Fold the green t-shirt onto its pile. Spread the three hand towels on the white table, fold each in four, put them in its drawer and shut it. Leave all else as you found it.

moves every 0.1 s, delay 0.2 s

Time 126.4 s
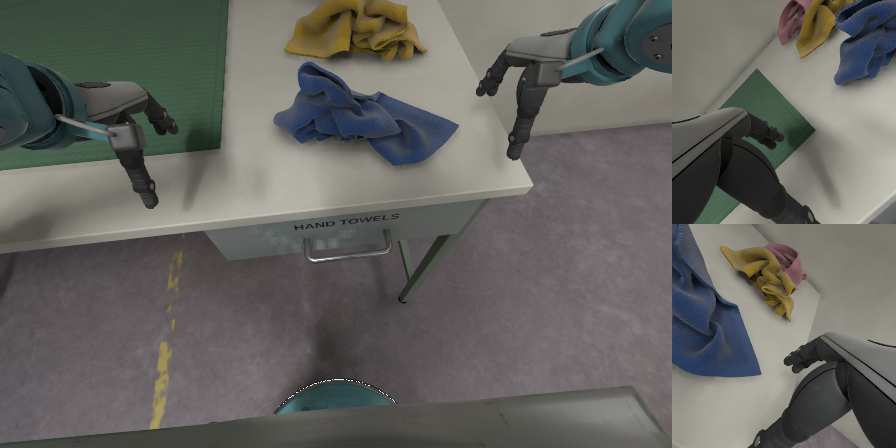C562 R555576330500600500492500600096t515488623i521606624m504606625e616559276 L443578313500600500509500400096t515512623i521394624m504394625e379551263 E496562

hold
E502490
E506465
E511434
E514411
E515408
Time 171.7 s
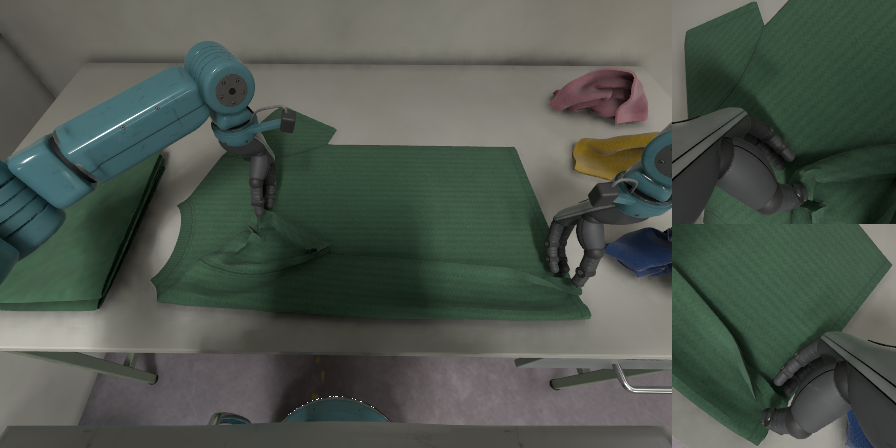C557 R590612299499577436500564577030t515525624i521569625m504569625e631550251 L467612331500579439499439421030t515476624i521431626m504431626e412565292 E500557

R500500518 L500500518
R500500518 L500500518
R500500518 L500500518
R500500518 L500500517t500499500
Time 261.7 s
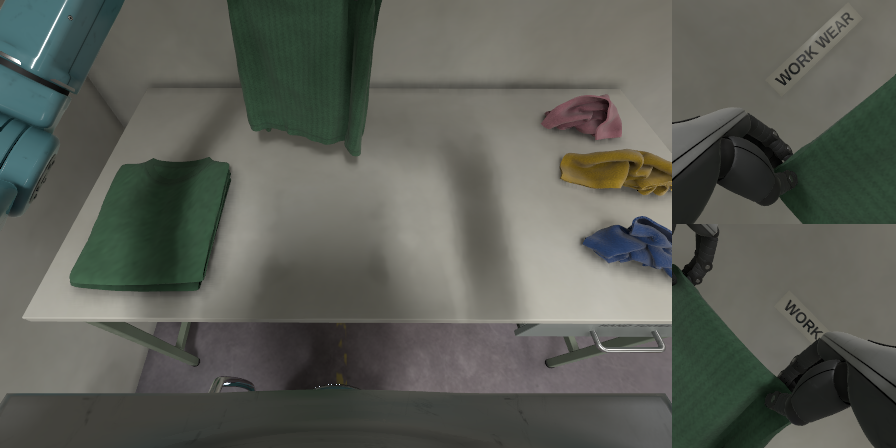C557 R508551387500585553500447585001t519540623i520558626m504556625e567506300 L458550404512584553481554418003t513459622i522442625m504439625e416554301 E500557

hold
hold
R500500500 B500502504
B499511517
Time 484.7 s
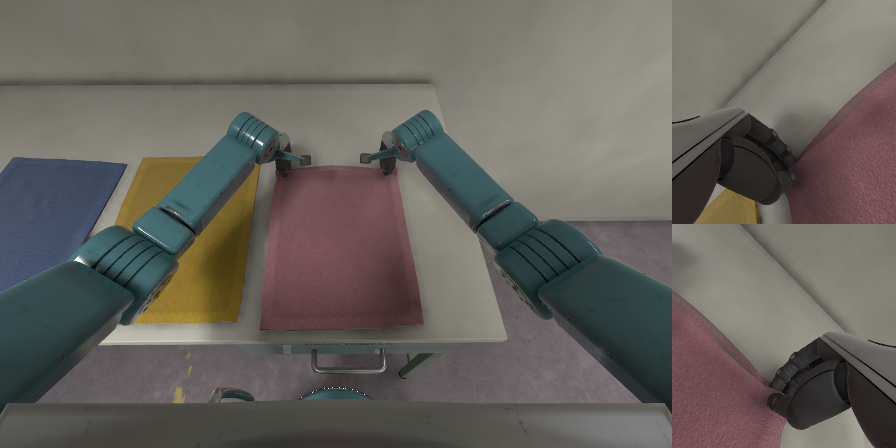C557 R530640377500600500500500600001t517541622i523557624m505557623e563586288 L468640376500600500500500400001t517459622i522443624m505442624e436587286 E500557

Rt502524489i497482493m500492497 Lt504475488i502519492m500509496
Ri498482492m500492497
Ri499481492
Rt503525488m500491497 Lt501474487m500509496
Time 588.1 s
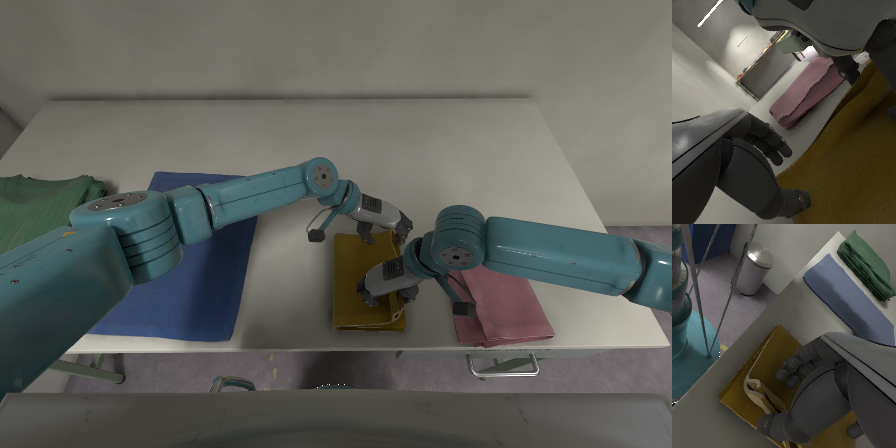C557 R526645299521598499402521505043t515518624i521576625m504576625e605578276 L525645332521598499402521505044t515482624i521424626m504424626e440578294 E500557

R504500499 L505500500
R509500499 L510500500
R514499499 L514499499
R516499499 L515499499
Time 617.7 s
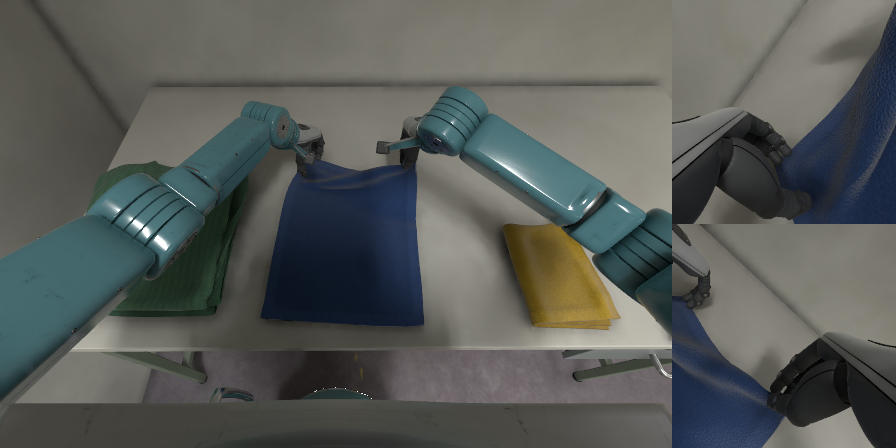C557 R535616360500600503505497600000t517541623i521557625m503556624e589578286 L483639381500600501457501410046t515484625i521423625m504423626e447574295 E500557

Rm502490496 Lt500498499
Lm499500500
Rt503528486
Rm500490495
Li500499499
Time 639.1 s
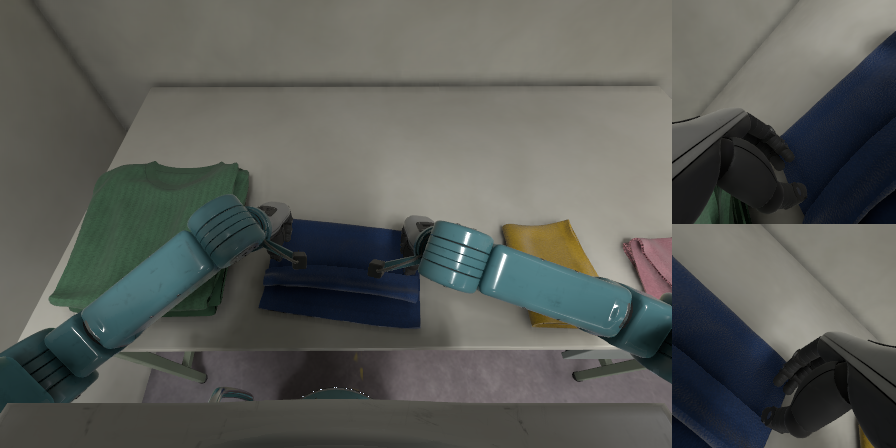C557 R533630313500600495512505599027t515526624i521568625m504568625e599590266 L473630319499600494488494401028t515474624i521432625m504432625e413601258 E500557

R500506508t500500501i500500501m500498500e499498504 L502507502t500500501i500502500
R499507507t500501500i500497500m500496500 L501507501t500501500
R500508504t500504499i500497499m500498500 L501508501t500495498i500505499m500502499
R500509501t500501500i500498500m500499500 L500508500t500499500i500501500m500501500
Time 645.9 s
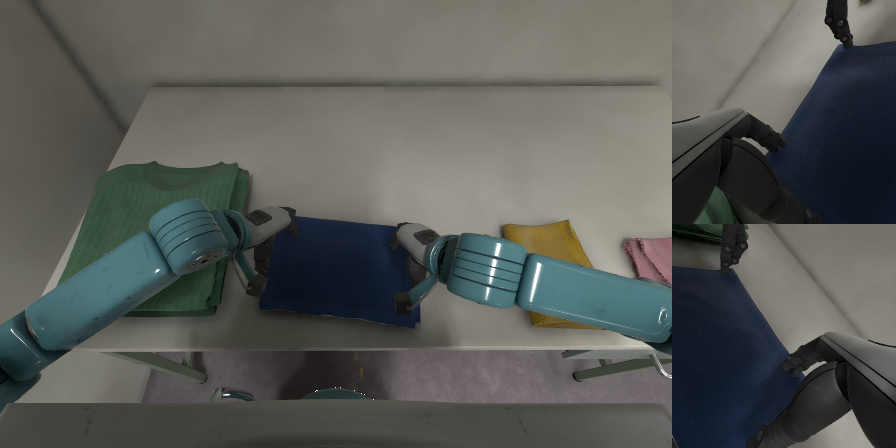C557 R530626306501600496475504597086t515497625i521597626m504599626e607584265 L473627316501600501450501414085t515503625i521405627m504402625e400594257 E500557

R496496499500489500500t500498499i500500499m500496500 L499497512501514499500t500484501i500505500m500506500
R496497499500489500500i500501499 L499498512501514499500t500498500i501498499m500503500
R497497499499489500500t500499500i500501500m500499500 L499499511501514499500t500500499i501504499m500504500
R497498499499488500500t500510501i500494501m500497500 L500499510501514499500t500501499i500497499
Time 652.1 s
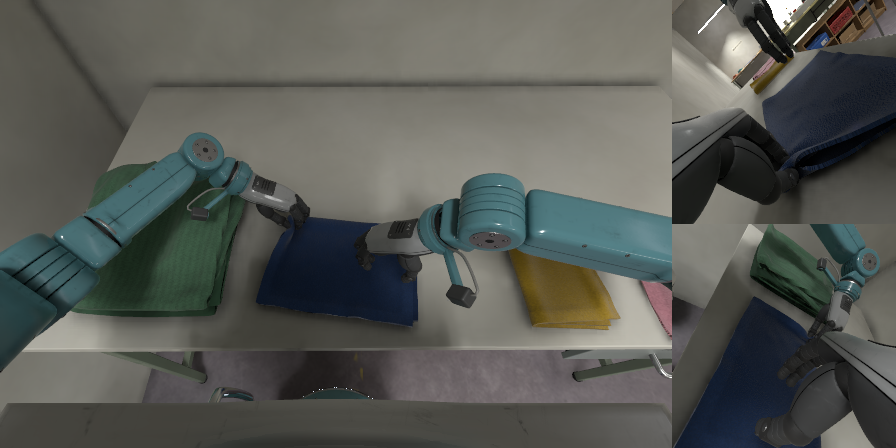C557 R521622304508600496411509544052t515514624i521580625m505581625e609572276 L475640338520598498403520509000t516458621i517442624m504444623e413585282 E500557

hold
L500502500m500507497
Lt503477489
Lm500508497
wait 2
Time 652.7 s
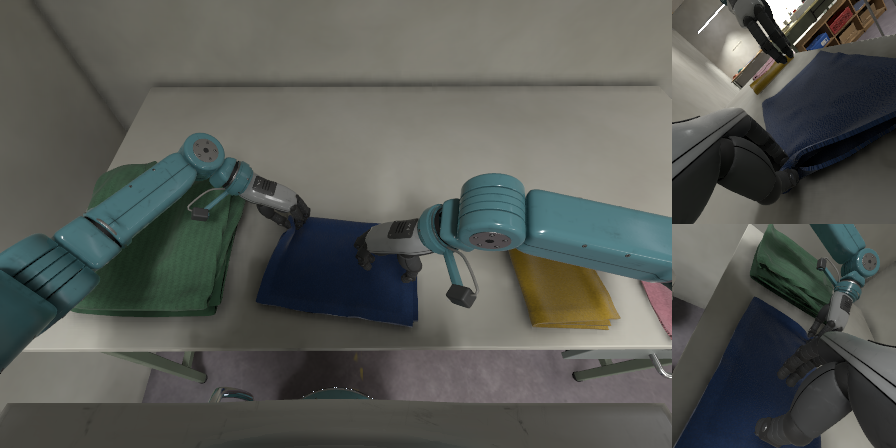C557 R521622304508600496411509544052t515514624i521580625m505581625e609572276 L476640337520598498403520509000t515458622i516442625m504444624e413585282 E500557

R494500500500498500500 L500501500t504476489
R488500500500495499500 L500499500500500501500
R483501500500493499500 L500498500500500502500i504520491
R480501500500493500500 L500497500500500502500i504521491
R478501499500494500500 L500496500500500502500t503476488m501509496
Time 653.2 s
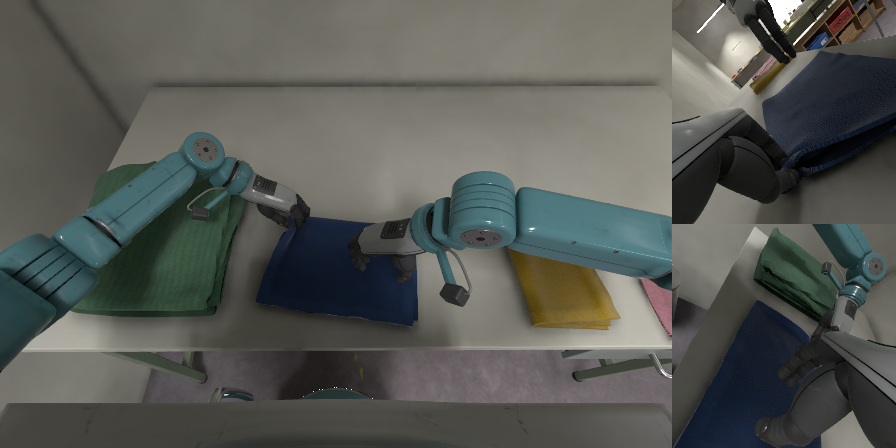C557 R518622304509600496409509540052t515514624i521580625m505581625e607572277 L476639337520598498402520510000t515457622i516442625m504444624e413585281 E500557

R477501499500494500500 L500495500
R476501500500494500500 L500495500500500502500
R477501500500494500500 L500495500
R479500500500494500500 L500495500500500502500
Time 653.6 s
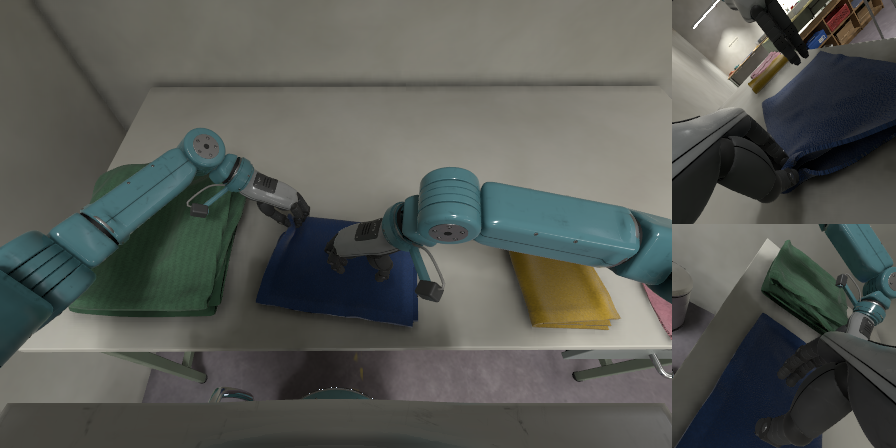C557 R510623303509600497406509532052t515514624i521580625m505581625e599574283 L476638337517598498402517509000t515457622i516442625m504445624e412584282 E500557

R481500500500494500500 L500496500
R484501499500494499500 L500497500500500501500
R488501499500494499500 L500498500500500501500
R493500500500496500500 L500498500
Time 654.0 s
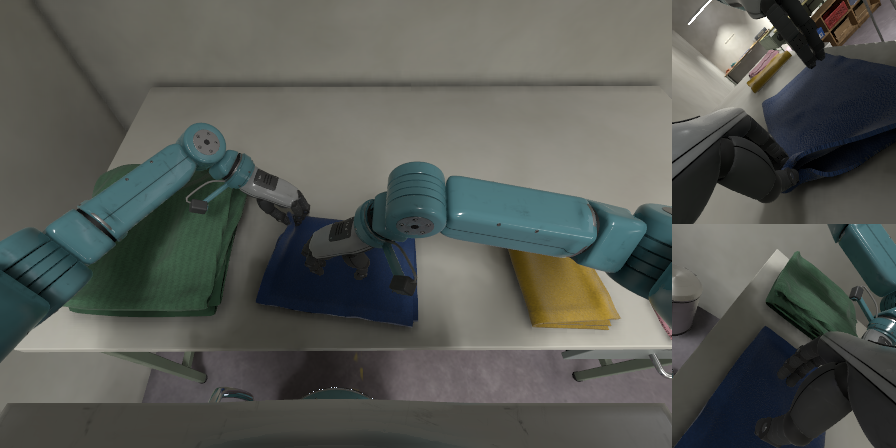C557 R500623303510599498403510522052t515514624i521580625m505581625e591576287 L475636337515599498402515510000t516457622i516442625m504445624e412583282 E500557

hold
hold
hold
R489501500
R477503500500499500500t500499500i500501500
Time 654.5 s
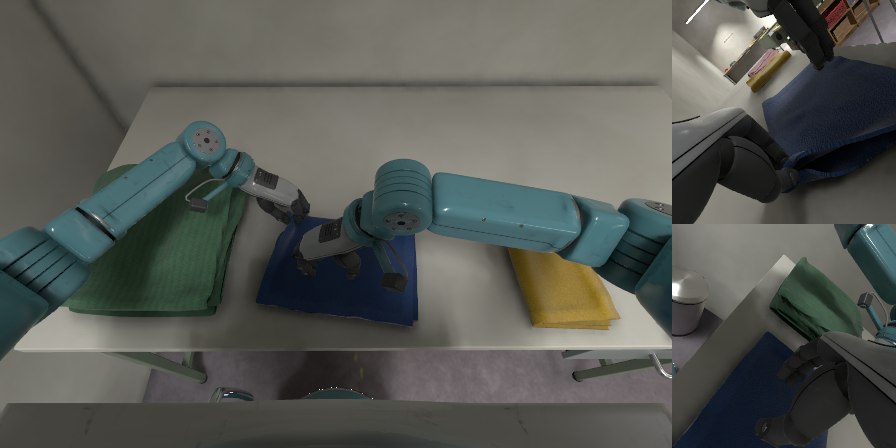C557 R498623303510599498402511518052t515514624i521580625m505581625e587576289 L475635337514599498401514510000t516457622i516442625m504445624e412583283 E500557

R467504500
R463505501
R462505501
R463506500
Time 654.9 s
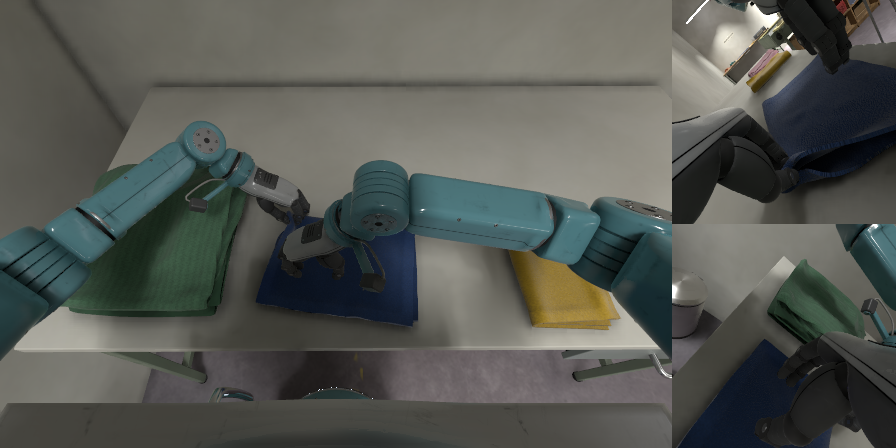C557 R489624303510599498402511517053t515513624i521581625m505581625e579577291 L475635337514599498401514510000t516457622i516442625m504445624e412583283 E500557

R469508500500499500500
R476510500
R483515501
R489519501
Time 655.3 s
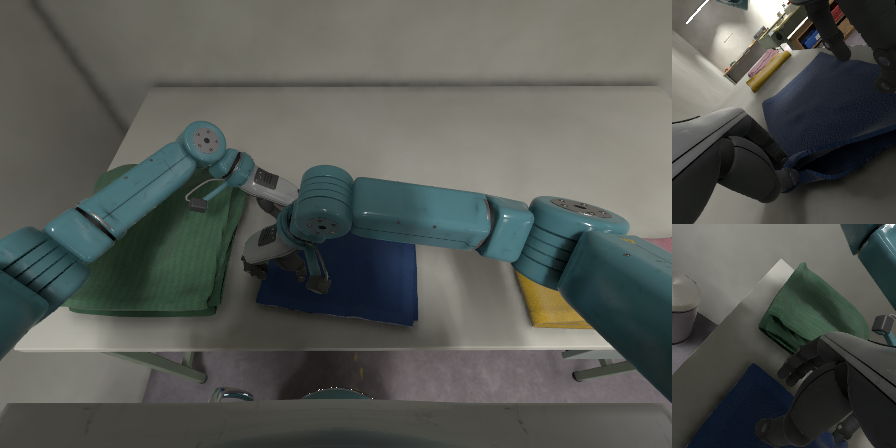C557 R474627303511599498402511516053t515513624i521581625m505581625e564579293 L475635337514599498401514510000t516457622i516442625m504445624e412583283 E500557

R494519500
R498516500e499504497
R500514500e501503498
R501512500
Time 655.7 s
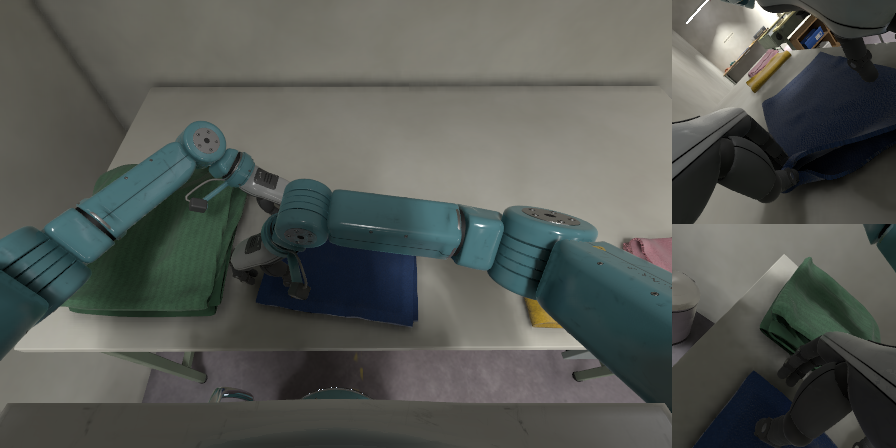C557 R469634304511599498402511516053t515513624i521581625m505581625e558582291 L475635337514599498401514510000t516457622i516442625m504445624e412583283 E500557

R500510500
R500508500
hold
R501503500500500500500
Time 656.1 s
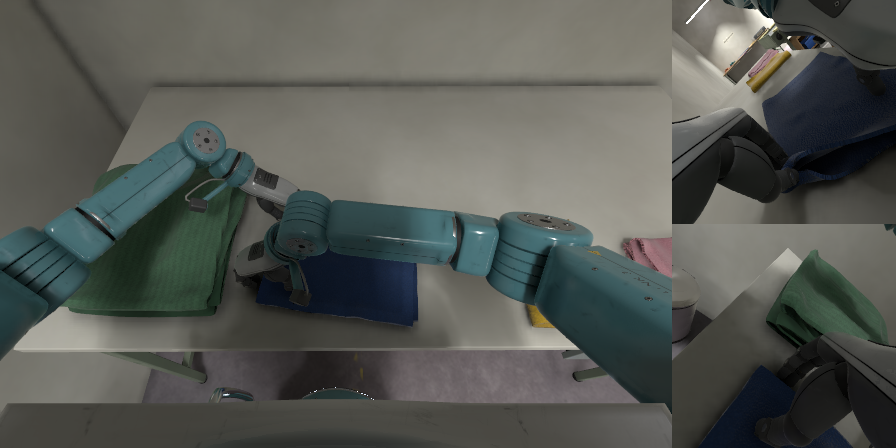C557 R469638304511599498402511516053t515513624i521581625m505581625e558583290 L475635337514599498401514510000t516457622i516442625m504445624e412583282 E500557

hold
Ri501501500m499501500
Rt500501500i501500500m499500500
Rt500505500i500497500m500499500
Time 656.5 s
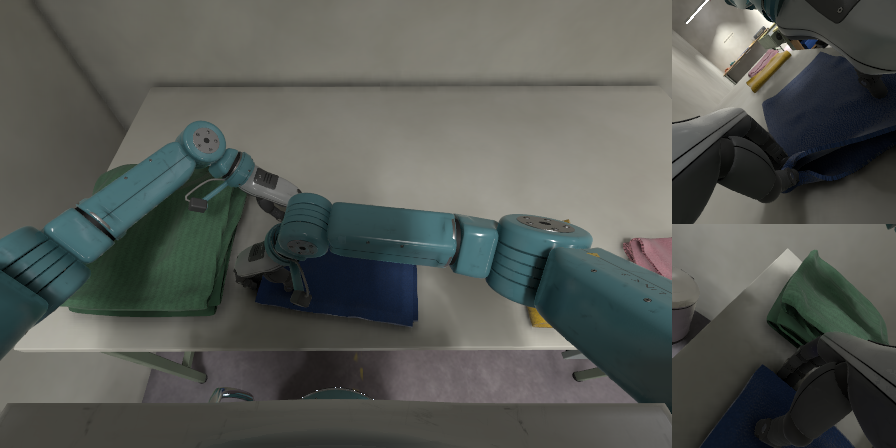C557 R468639304510600498402510516053t515513624i521580625m504580625e558583290 L475635337514599498401514510000t516457622i516442625m504445624e411583283 E500557

R502502500500500498500t500510499i500494500m500497500
R503502499t501518497i500488499m500494499
R504503500499500497500t501519497i500487499m500493499
R503502500t502525494i500483497m500489498
R503501500500500498500t502518495i500487497m500491498
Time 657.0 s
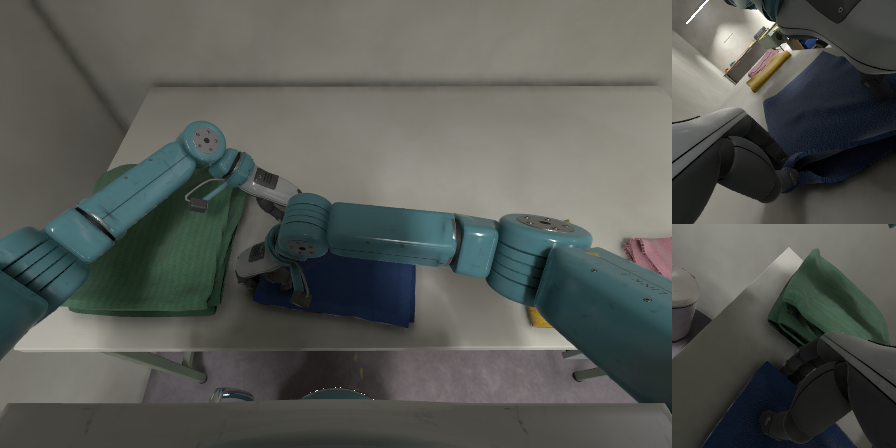C557 R469639304511599498402511516040t515521623i521575625m504577625e558583290 L475635337514599498401514510000t516457622i516442625m504445624e412583283 E500557

R502501500500500498500t501509498i500492498m500493499
R502500500500500498500t500501501i500497500m500496501
R502500499500500498500t499496502i500500501m500499501
Rt499491503i500503501m500501501
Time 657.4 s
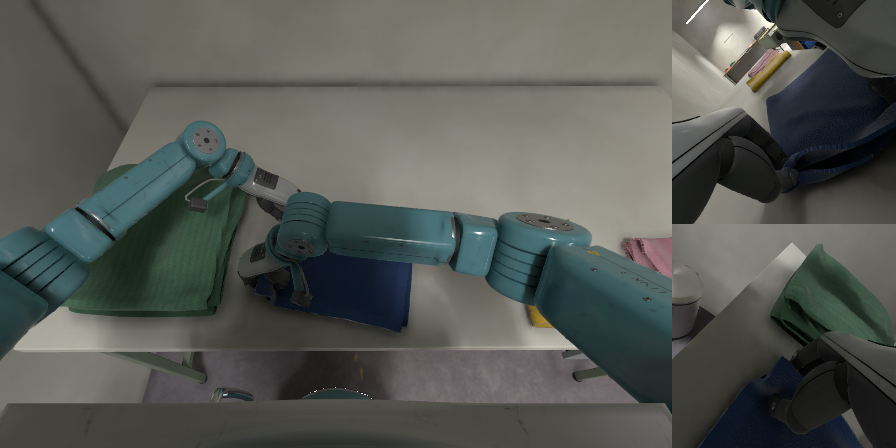C557 R470640304514599498402514516009t517540620i521561623m504566623e558583290 L475635337514599498401514510000t516457622i516442625m504445624e412583283 E500557

R502501500499500498500t499487504i500506502m500502502
R502501500t499490503i500504502m500500501
R502501500500500498500t499493502
R502502500500500498500t500499501i500500501m500498501
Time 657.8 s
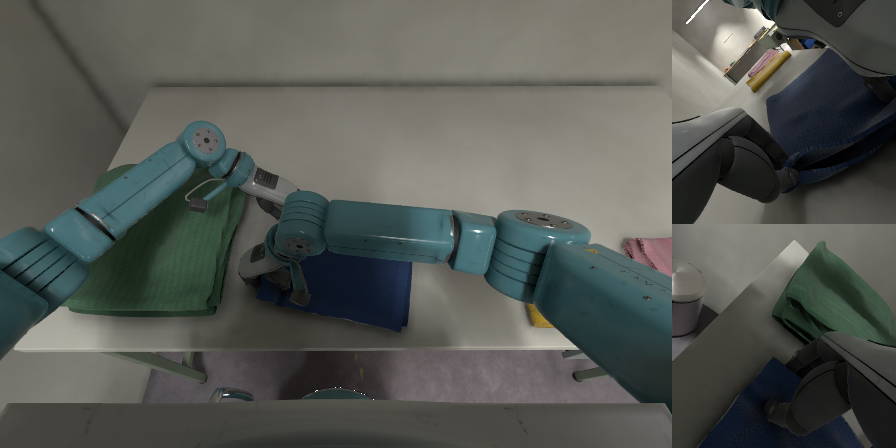C557 R471640303516599497403517516020t515531624i521565625m504567625e557582290 L475635337514599498401514510000t516457622i516442625m504445624e411583283 E500557

R503502500500500498500t500505500i500499500m500499500
R503503500500500498500t501512497i500494498m500497499
R503503500500500498500t502519494i500489496m500494497
R502502500500500498500t502522492i499487495m500493497
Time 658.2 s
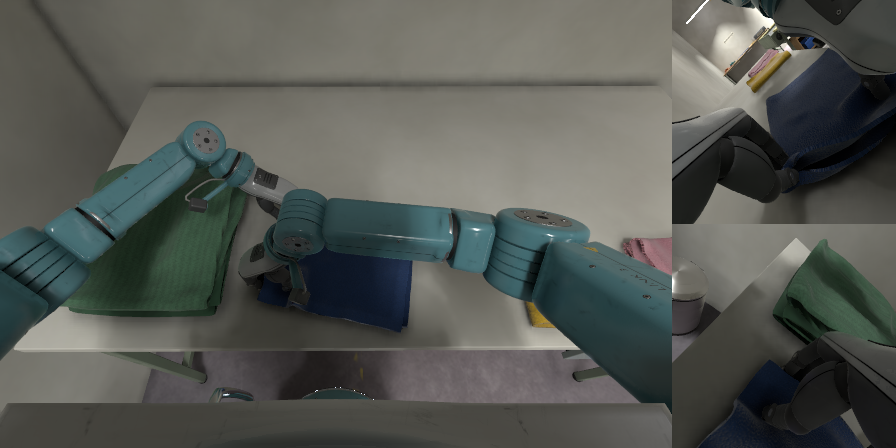C557 R472639303518598497403519516020t515530625i521564625m504565625e557582291 L475635337514599498401514510000t516457622i516442625m504445624e412583283 E500557

R502500500499500498500t503523490i499485495m500492497
R502500500499500498500t502522490i499485494
R502501500500500498500t503521490i499484494m501493498
R501501499500500498500t503522490i499483494m501493498
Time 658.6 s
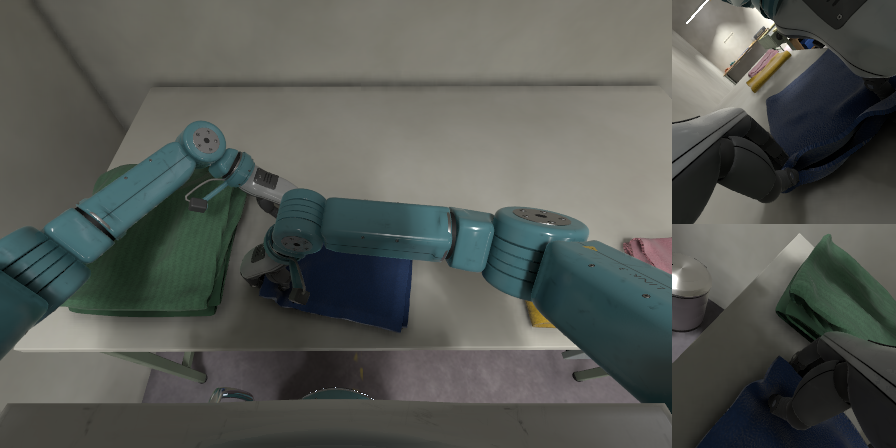C557 R473640303521598496404522516004t516541622i521559624m504560623e557581291 L475635337514599498401514510000t516457622i516442625m504445624e412583283 E500557

R501500499i500483493
R502501500500500498500t503523489i500482493m500492497
R502501500500500498500t503524489i500481493
R502501500499500498500m500492497
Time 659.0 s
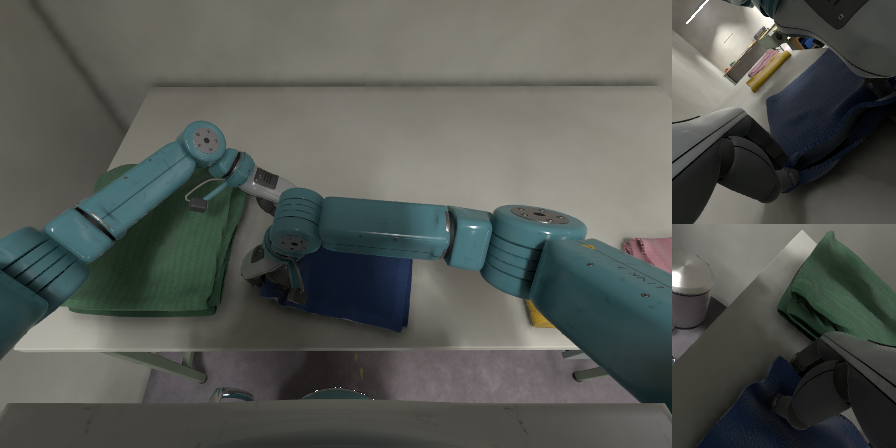C557 R473640303523597496404524516003t516541622i521559624m505559624e556581291 L475635337514599498401514510000t516457622i516442625m504445624e412583283 E500557

Rt503525488i499481492
Rt502526488m500491497
Ri497481492
R500501499
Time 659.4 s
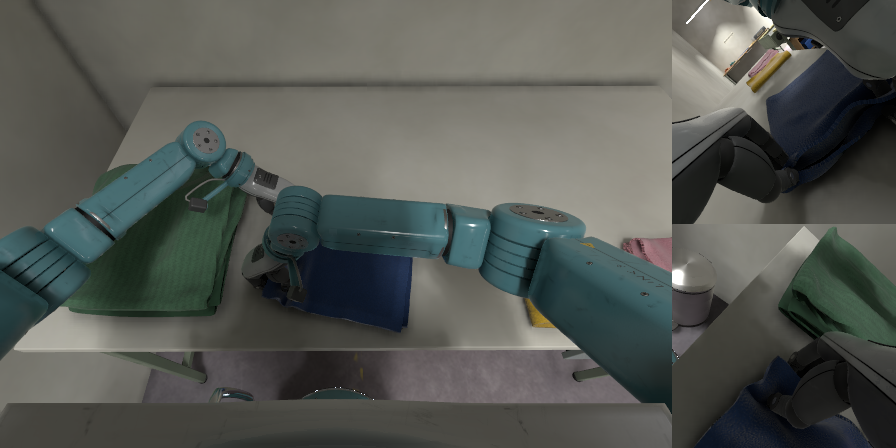C557 R474640303525597495405526516003t517541623i523558625m504558624e555580292 L475635337514599498401514510000t516457622i516442625m504445624e412583283 E500557

Rt502527487m501491496
Ri497480492
hold
Ri496480491m500490496
hold
Ri496480491
Rt505528487
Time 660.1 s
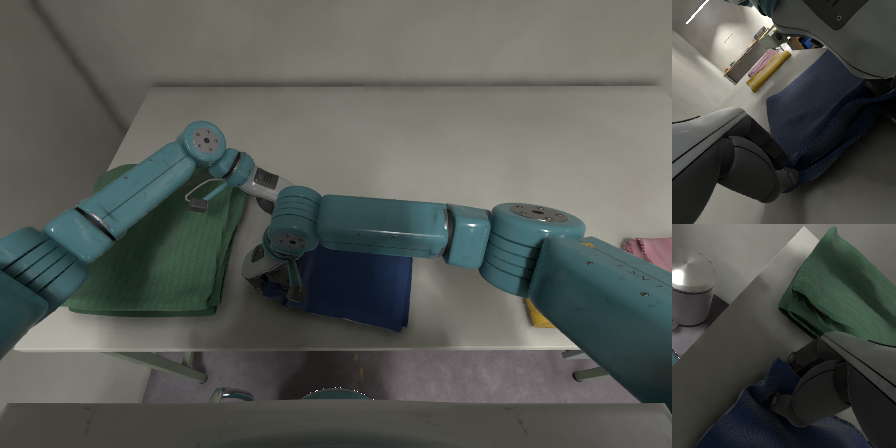C557 R474639303526597495405526516002t516541623i524558625m504558625e555580292 L475635337514599498401514510000t516457622i516442625m504445624e412583283 E500557

hold
hold
R502495501501500502500t506528486 L501496500500501502500
R503488500501499504500 L503492500500502503500
R503482500501499506500i502478490 L504487500501502503500
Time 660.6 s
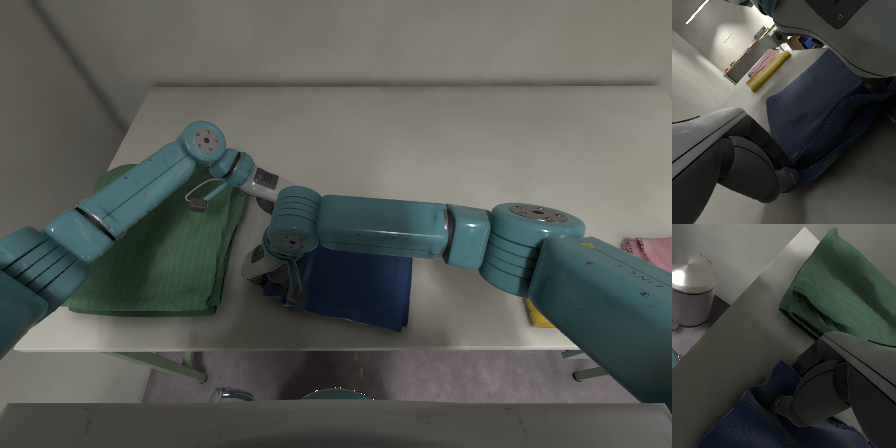C557 R474639303526597495405526515002t513541623i518558625m503557625e555580292 L475635337514599498401514510000t516457622i516442625m504445624e411583283 E500557

R503479499501499506500 L504485499501502502500
R505477500501499505500m501490495 L505484498500502502500
R507477499501499505500t504528486i496479491 L508484498500501503500e500490507
R511476499501500506500i495480491 L514482498500501503500
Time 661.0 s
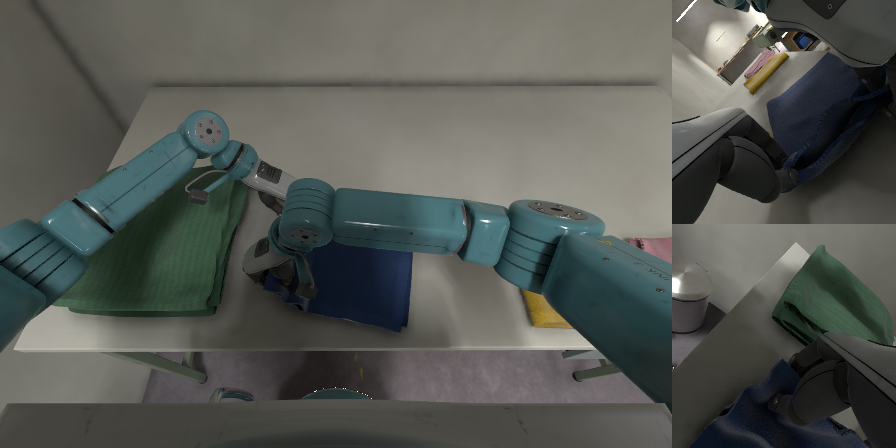C557 R475633303518598497403519515002t515541623i524558625m504557625e561579292 L477630337510599499401510513000t516457622i516442625m504445624e411581284 E500557

R515476498500500506500 L517480497500501503500
R518479497500500505500 L521482497500500503500
R519484497500500504500 L522484497501500503500
R520488497500500504500 L523489497
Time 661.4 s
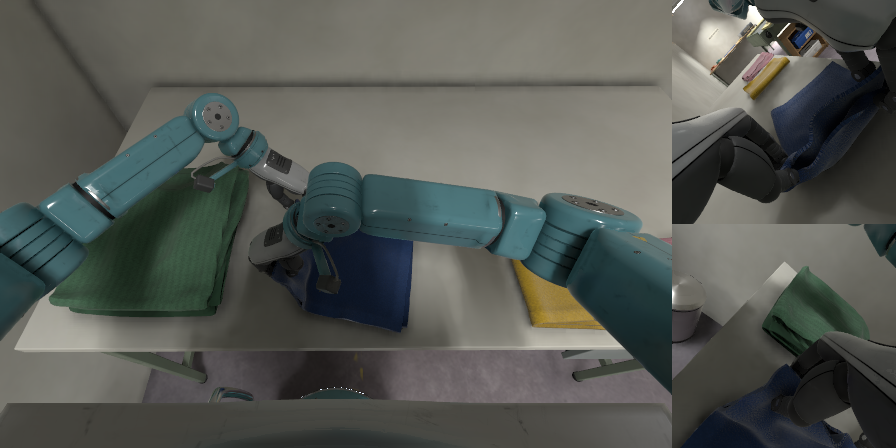C557 R479623302510599499402510514001t511541623i517558625m504557625e569578293 L482623336506600499401506514000t516457622i516442625m504445624e413577288 E500557

R521491497500500503500 L524491497500500502500
R522493497500500502500 L524493497
R521494497500500502500e525495494 L523494497500500501500
R518496497501500503500e522495494 L520495497501500501500
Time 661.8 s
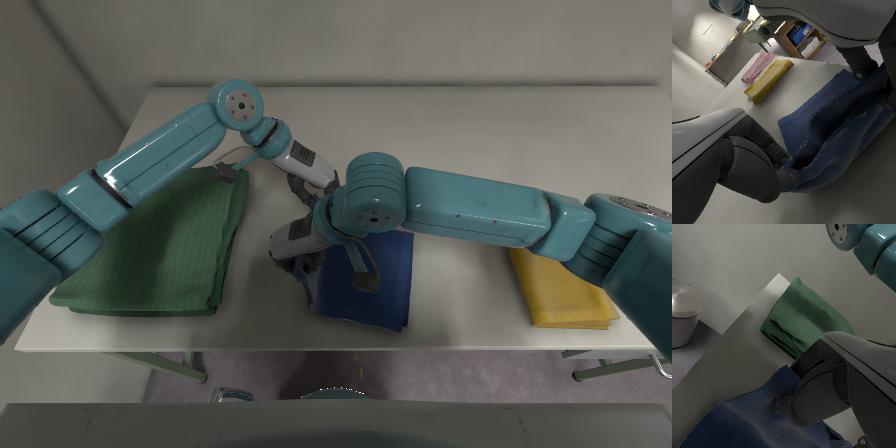C557 R487617301504600499401504514002t511541623i517558625m504558625e580576291 L491618335502600499401502514000t516458622i516442625m504445624e418575291 E500557

R514497498501500503500 L515496498
R508499499 L509498499500500501500
hold
hold
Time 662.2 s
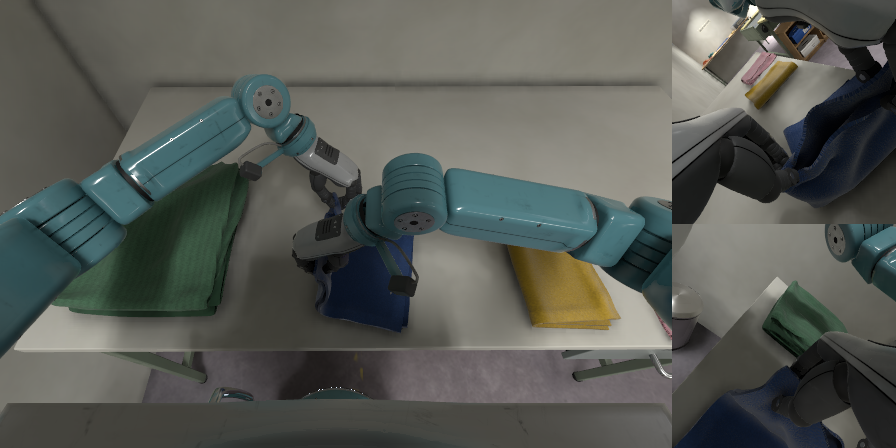C557 R495615300500600500401500514001t511541623i517558625m504558625e589575288 L500615334500600500401500514000t516458622i516442625m504445624e424574293 E500557

hold
hold
hold
hold
hold
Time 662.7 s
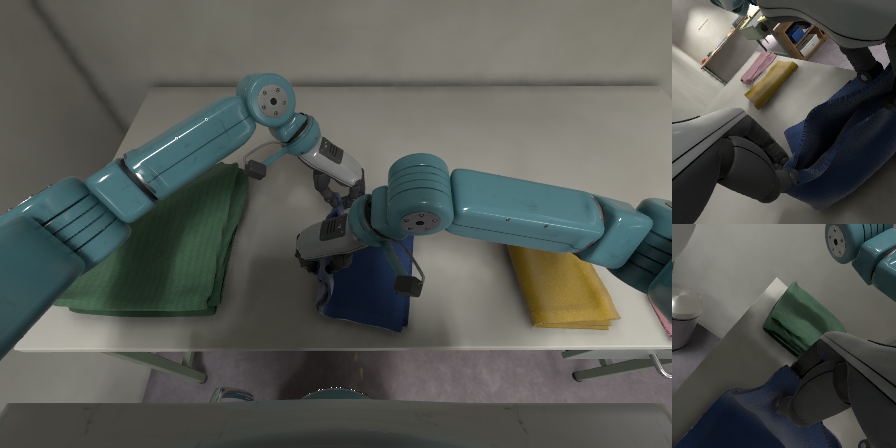C557 R495615300500600500401500514001t511541623i517558625m504558625e590575288 L500615334500600500401500514000t516458622i516442625m504445624e425574294 E500557

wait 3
R503500500 L504501500
R506501500500501500500 L509502500500501500500
R509502500 L513503501
R511502500500501500500 L515504501500501500500
R512504500499501500500 L515505500500501500500
R513507499499502500500 L515507499501502500500
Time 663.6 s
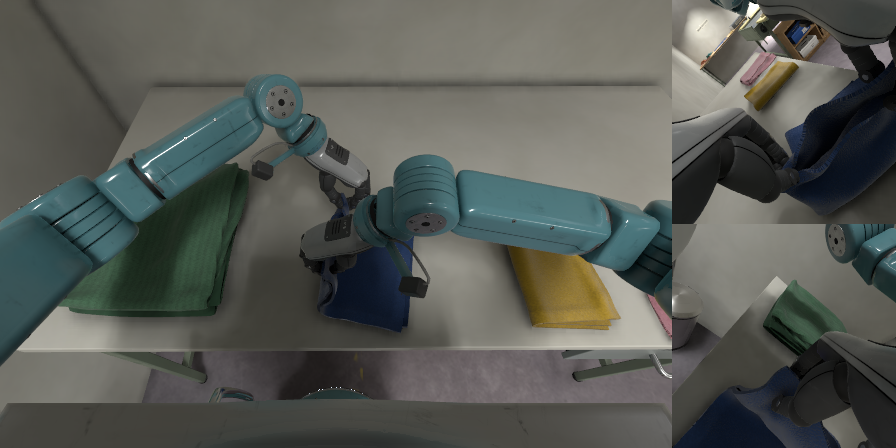C557 R497615300500600500401500515001t511541623i517558625m504558625e592574287 L503616334500600499401500515000t516458622i516442625m504445624e428574294 E500557

R514511498500502500500 L515512498501502500500
R515514497500502500500 L515515496500502500500
R515515496500502500500 L514516496
R514515496 L514515497500501500500
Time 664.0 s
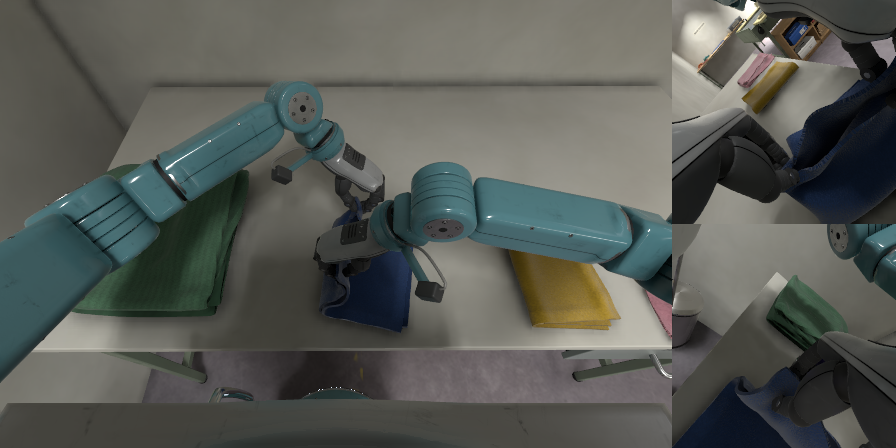C557 R503618300500600500402500517002t510541623i517558625m504558625e597575283 L510619334500600500402500518000t516458622i516442625m504445624e434575295 E500557

R514515497 L514514497
R514514498 L513513497
R513513498 L513512497
R512512497 L512511498
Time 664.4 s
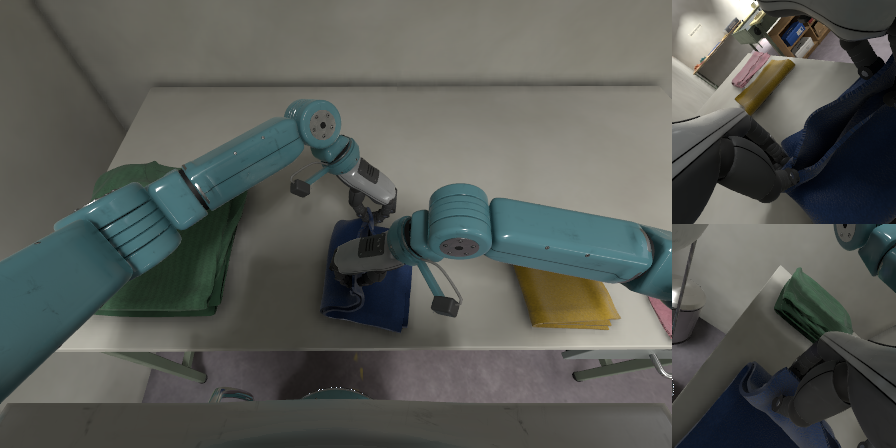C557 R509625298500600500402500519002t510541623i517558625m504558625e603576278 L516626332499600499402500519000t516458622i516442625m504445624e440577294 E500557

R510510498 L510509498
R508507499 L508507498
R504504499
L501501500
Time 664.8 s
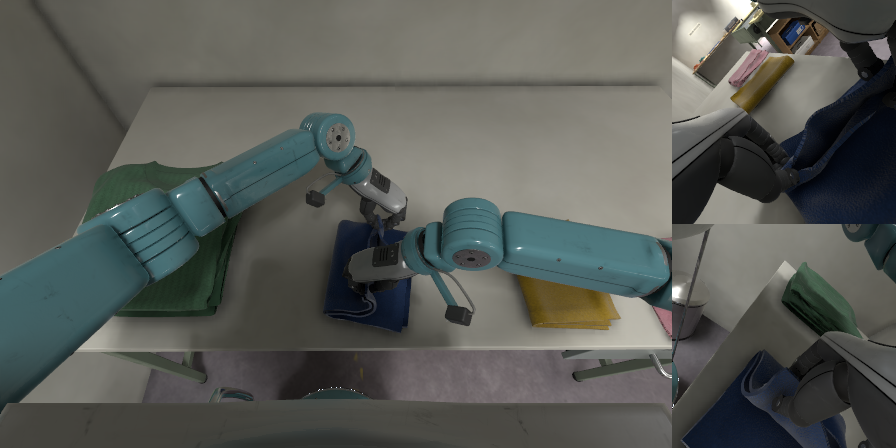C557 R514629297500600500402500519002t510541623i517558625m504558625e607576274 L520630331499600500402500519000t516458622i516442625m504445624e445578293 E500557

hold
hold
R502501499 L502501499
R503502499 L504502499
R505503498 L505503499
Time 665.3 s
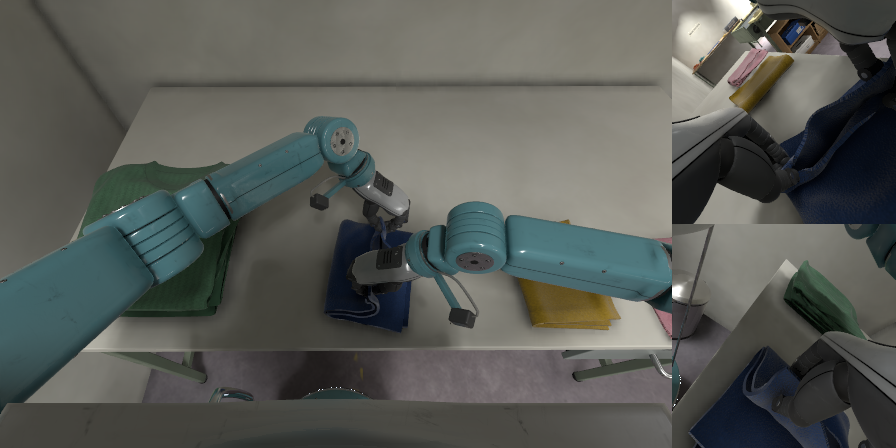C557 R515631297500600500402500519002t510541623i517558625m504558625e608576273 L522631331499600500402500519000t516458622i516442625m504445624e446578293 E500557

R506503497 L505503498
R506504497 L506503498e503497502
R506504497 L506503498e503495503
R505503498 L505502499e502496502
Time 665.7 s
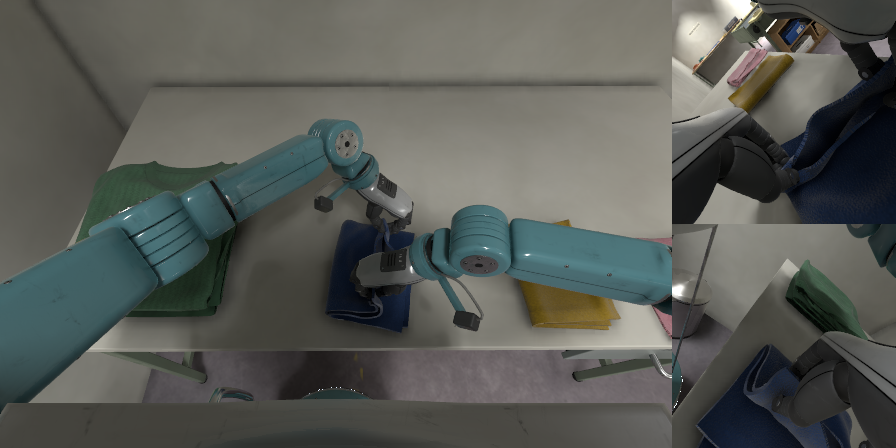C557 R517632296500600500402500519002t510541623i517558625m504558625e609576272 L523632330499600500402500519000t516458622i516442625m504445624e447578292 E500557

R504502498 L503502499e502497502
L502501499
hold
hold
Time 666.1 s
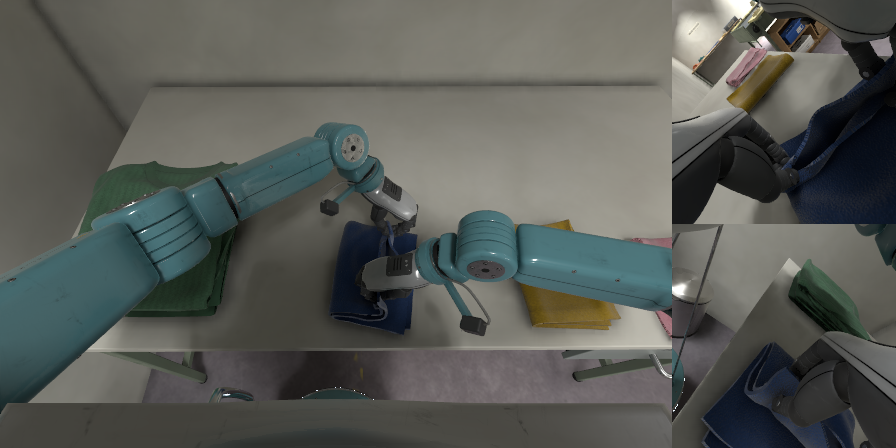C557 R519633295500600500402500519002t510541623i517558625m504558625e611575270 L526634330499600500402499519000t516458622i516442625m504445624e448576293 E500557

hold
R501500500500501499500t508525488i503480491 L501500500500500499500t502481492i504517493m500506497
R502500500500501498500t506513495i503488495m501495498 L501500500500500497500t502485494i504515495m500505498
R502500500499500497500t504498501i502498499m501500500 L501500500499500497500t500490497i502512496m500503499
R502500500499500497500t503493501i500502500m500501500 L502500499499500497500t498500500i500504499m500499500
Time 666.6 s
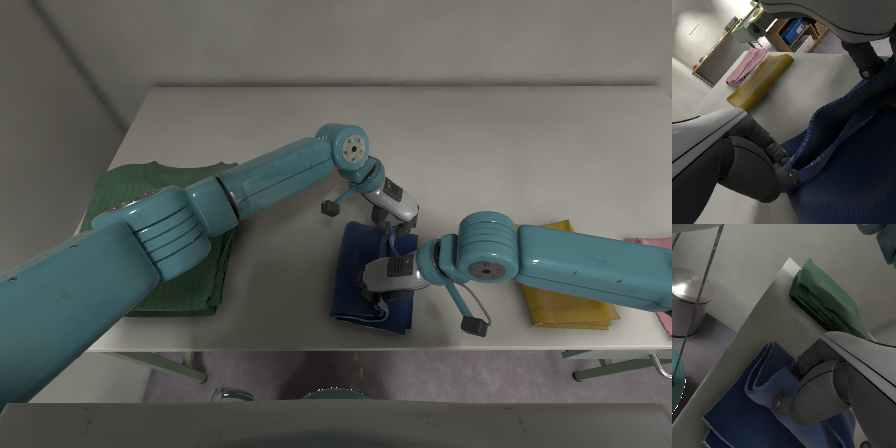C557 R520633295501600500402501519002t511541623i519558625m504558625e611575270 L526634330500600500402500519000t516458622i518442625m504445624e448576293 E500557

R502500500499500497500t503490501i500504500m500504500 L502500499499500497500t497509502i500497500m500494501
R502500499500500497500t503494501i500502500m500502500 L502500500500500497500t497508502i501499500m500497501
R501500499500500497500t502492500i500505500m500505500 L502500500500500497500t498512501i501493500m501493500
R501500499499500497500t500497500i500503500m500503500 L502500500499500497500t499504500i500498500m500498500
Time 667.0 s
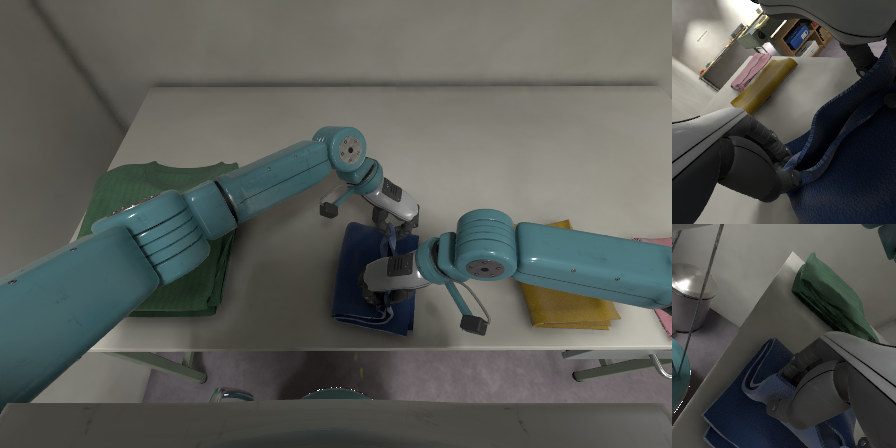C557 R521633295505600499402505520011t514534624i521560625m504560625e610575271 L527634329505600499402505519005t517461624i521442626m504442625e448578293 E500557

R501499500499500497500t499496500i500505500m500506500 L502500500499500497500t500506500i500494500m500494500
R502499500499500496500t499499500i500502500m500503500 L502500500499500496500t500501500i500499500m500499500
R502499500499500496500t500495500i500506500m500506500 L502499499499500496500t500506500i500493500m500494500
R503499499499500496500t500498500i500502500m500502500 L502499500499500496500t500501500i500499500m500499500
